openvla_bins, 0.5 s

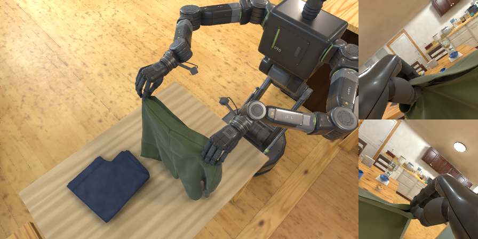R -131 -87 967, -47 78 41, -55 10 -83, 0, tips 16 39 123, 22 52 126, 4 47 126, -12 47 122, -27 49 110. L 89 129 869, -47 78 41, 56 -10 82, 0, tips 16 -40 125, 22 -54 126, 3 -49 126, -12 -47 121, -28 -49 109. Base. Camera 1965, -1 -53 -85

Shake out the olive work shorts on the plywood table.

161 120 173 128 128 128 0 128 128 128 128 128 128 128 128 128 128 128 128 128 128 128 159 121 172 128 128 128 0 128 128 128 128 128 128 128 128 128 128 128 128 128 128 128 128 128 128
